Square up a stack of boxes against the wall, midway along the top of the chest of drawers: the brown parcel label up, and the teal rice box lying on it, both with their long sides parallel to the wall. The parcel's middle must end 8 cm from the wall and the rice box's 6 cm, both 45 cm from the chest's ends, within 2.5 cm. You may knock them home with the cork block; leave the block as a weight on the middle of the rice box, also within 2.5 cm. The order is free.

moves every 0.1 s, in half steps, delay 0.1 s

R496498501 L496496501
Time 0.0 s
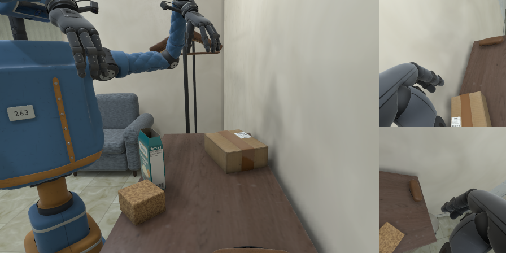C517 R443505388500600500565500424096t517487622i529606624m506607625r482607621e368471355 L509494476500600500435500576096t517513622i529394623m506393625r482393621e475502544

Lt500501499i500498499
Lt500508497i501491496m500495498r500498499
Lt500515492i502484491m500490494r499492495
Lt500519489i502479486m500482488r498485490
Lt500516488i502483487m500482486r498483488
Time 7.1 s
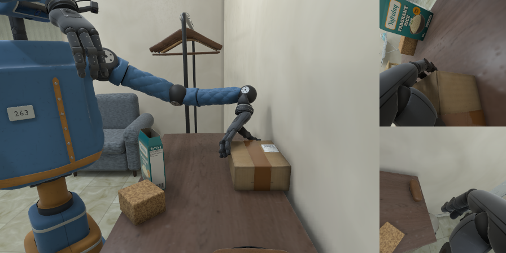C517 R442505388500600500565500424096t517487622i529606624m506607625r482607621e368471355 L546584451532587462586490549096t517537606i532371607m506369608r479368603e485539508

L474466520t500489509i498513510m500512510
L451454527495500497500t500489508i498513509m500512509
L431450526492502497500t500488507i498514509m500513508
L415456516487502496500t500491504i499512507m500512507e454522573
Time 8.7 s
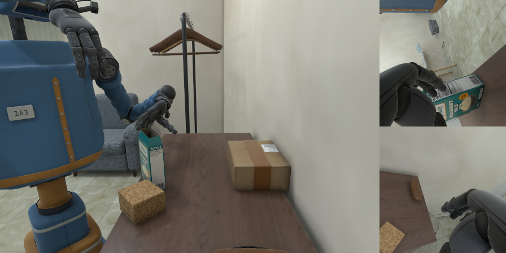C517 R442505388500600500565500424096t517487622i529606624m506607625r482607621e368471355 L469566453543547423588497548083t517504624i528406625m506404625r480372607e421567542

L418540479468504488500t500499500r502524511e380486494
L444536475477504491500t500499500e437478509
L477530477487504496500r501510503e492486515
L498520482496502499500i500499500e520494513
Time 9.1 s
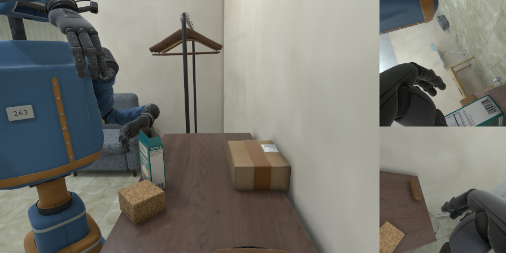C517 R442505388500600500565500424096t517487622i529606624m506607625r482607621e368471355 L454575447544526414589500545085t517504624i528404625m506402625r482399620e394565541

L501508492
hold
hold
hold
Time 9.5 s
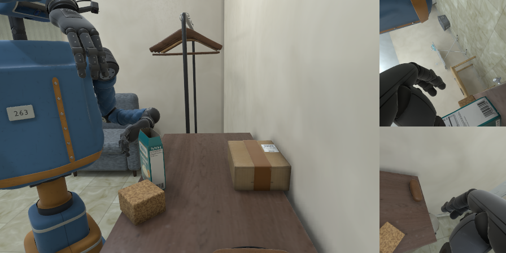C517 R443506388500600500565500424096t517487622i529606624m506607625r482607621e368471355 L455576446544526414589500545085t517504624i528403625m506402625r483403621e396565542

L506498483t500497500i500505500m500505500r501506500
L511500466t500496500
L517500459t500496500i500505500m500505500r500505500
L517498459500498500500t500497500i500505500m500505500r500504500
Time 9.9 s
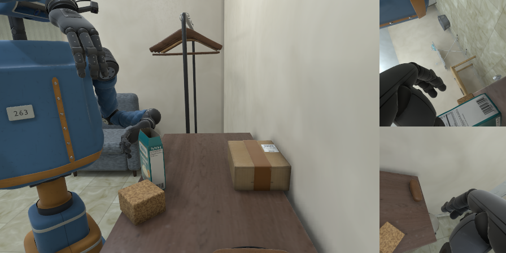C517 R443505388500600500565500424096t517487622i529606624m506607625r482607621e368471355 L457576440544526414589500545077t517500624i528408625m506407625r483408621e401569539

L515498462t500497500
L515498464t500497500
L514498468i500502500
L511498474t500486500i499509500m500505499
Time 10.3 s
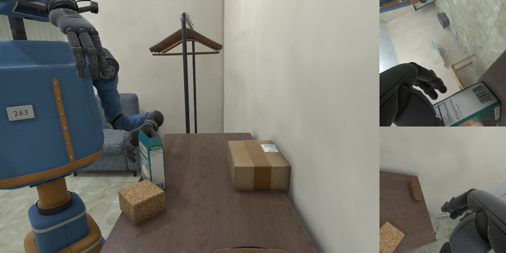C517 R442505388500600500565500424096t517487622i529606624m506607625r482607621e368471355 L461576433544526414589500546070t517497624i527411625m506411625r484411621e406572535

L504496487t500499500i500501500m500501500
L499496496i500497500m500499500
hold
hold
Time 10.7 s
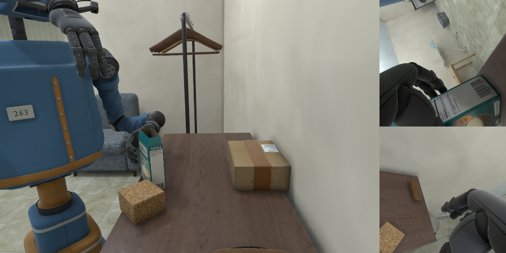C517 R442505388500600500565500424096t517487622i529606624m506607625r482607621e368471355 L462576430544526414589500546067t517495624i527412625m506411624r484411621e410574532

hold
hold
hold
L498500502
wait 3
Lt500497500i500505500m500505500r500505500
hold
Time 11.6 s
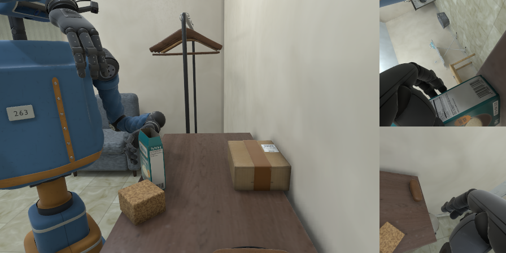C517 R442505388500600500565500424096t517487622i529606624m506607625r482607621e368471355 L462577430544526414589500546068t517495624i527411625m506411624r484411621e410574532

Lt500497500i500505500m500505500r500505500
Lt499497500i500505500m500505500r500505500
Lt499497500i500505500m500505500r500505500
Lt500497500i500505500m500505500r500505500
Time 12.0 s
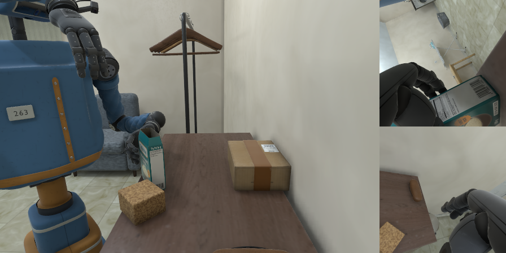C517 R442505388500600500565500424096t517487622i529606624m506607625r482607621e368471355 L462577430544526414589500546058t517492624i527418625m506417624r484417621e410574532

Lt500497500i500505500m500505500r500505500
Lt500497500i500505500m500505500r500505500
Lt500496500i500505500m500505500r500505500
Lt500496500i500502500m500500501r500505500
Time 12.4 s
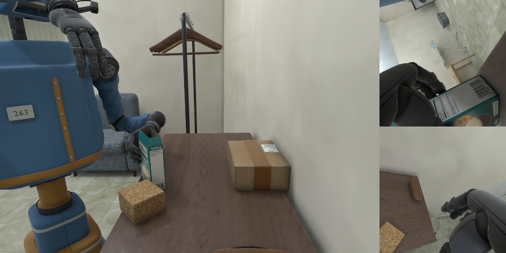C517 R442505388500600500565500424096t517487622i529606624m506607625r482607621e368471355 L462577430544526414589500546047t517488624i526424625m506424625r485424621e410574532

Lt500500499m500501500r500499500
Lt501486498i499508499m500504499r500502500
Lt502471494i499516496m500509497r500504499
Lt503461489i498522494m500512496r500506499
L498496500r500506499
Lt504461488i498524493m500514496
hold
Lr500506499
hold
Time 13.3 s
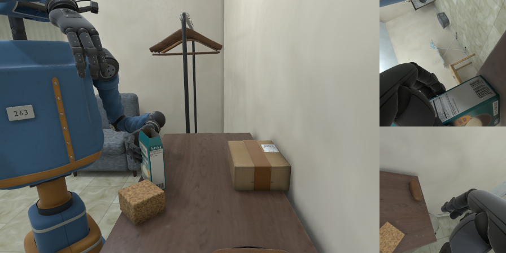C517 R443505388500600500565500424096t517487622i529606624m506607625r482607621e368471355 L462577430544526414589500546041t516484623i526427625m506426624r485426621e410574532

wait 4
L498472500
L504446499504500497500
L522430497509496493500
L544422496513492488500
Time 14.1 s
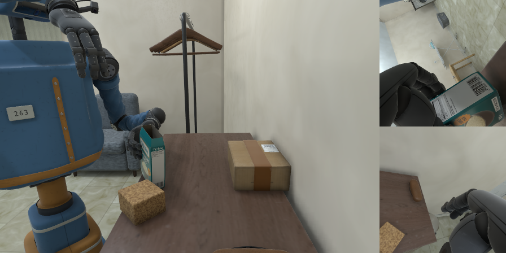C517 R443505388500600500565500424096t517487622i529606624m506607625r482607621e368471355 L463572430544527415589499546041t517484624i526427625m506427625r485427621e413574533

L572424496520486481500e613494482
L594432493527482476500e633482472
L604436492531480474500e643464468
L604438492531480474500e641446468
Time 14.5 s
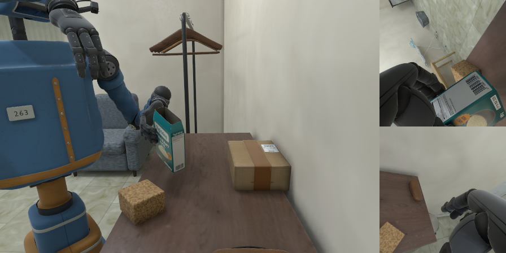C517 R443505388500600500565500424096t517487622i529606624m506607625r482607621e368471355 L479557429556534424583480552041t518484624i526427625m506427625r485427621e437571530

L604440494533480473500e633432468
L602442494534480471500e620422465
L592452495536478469500e600420466
L579468499538476467500e578428465
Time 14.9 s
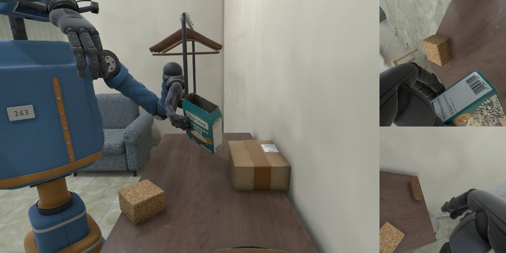C517 R443506388500600500565500424096t517487622i529606624m506607625r482607621e368471355 L506544428576538447565447554041t518484624i526427625m506427625r485427621e472552521

L559486504540474466500e554446464
L542504508542476466500e535468461
L522524511542476466500
L506538513542476466500
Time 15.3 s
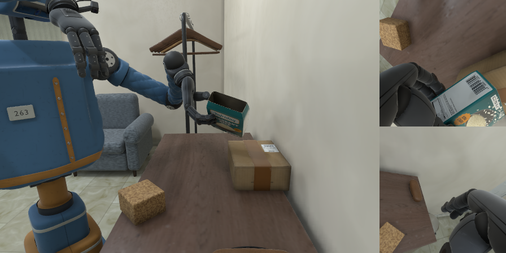C517 R443505388500600500565500424096t517487622i529606624m506607625r482607621e368471355 L519542430590532471542422546041t518484624i526427625m506427625r485427621e480544515

L498546512542476466500t501461488m500512496r500506499
L494550513542476468500t503459487i498526493m500515496r500505499
L498560512539480472500
L507566509531484476500
